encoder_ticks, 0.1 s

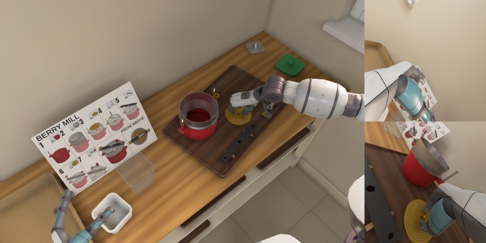R joints 78 42 -76 94 59 -48 -5, 768 -109 34, 18 -12 -98, 57 82 0, 11, tips 22 36 153, 23 79 155, 9 54 93. L joints -1 17 63 131 86 -58 62, 419 559 344, 76 -65 8, -65 -75 12, 119, tips 21 13 152, 30 -130 154, 6 -130 154. Torso joints 525. Base. Camera 65 381 1146, 54 -17 -82, -32 -95 -2
2930,2527,1183,3121,2724,1504,1987,11,22,36,153,23,79,155,9,54,93,2032,2239,2768,3534,3021,1393,2754,119,21,13,152,30,-130,154,6,-130,154,525,0,0,2048

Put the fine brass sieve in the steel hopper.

2930,2527,1183,3122,2724,1504,1987,5,21,40,153,23,76,155,9,54,93,2032,2239,2768,3534,3021,1393,2754,119,21,13,152,30,-130,154,6,-130,154,525,0,0,2048
